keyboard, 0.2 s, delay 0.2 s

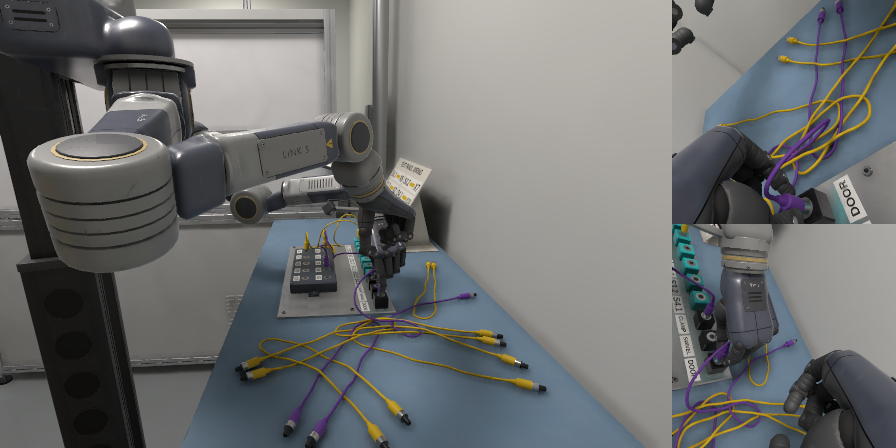R 75 225 616, 0 100 0, 70 0 72, 10, tips 18 29 106, 18 65 108, 7 43 75, -10 40 66, -21 39 60. L 96 344 753, 10 99 -3, -15 4 99, 1, tips 15 -36 124, 17 -59 125, 7 -45 63, -10 -42 56, -22 -41 51. Base. Camera 405, 0 26 96, 100 1 0

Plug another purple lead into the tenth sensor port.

L> r22 z6 thumb 0 2 0 index 0 -2 0
